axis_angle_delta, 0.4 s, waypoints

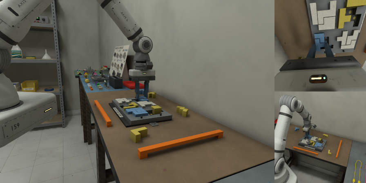R 534 256 39, 1 0 -100, -88 -47 -1, 30. Camera 583 -454 221, -9 97 -22, 99 10 2

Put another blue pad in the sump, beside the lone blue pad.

position: 0.0 0.0 -0.4; gripper: 2.6
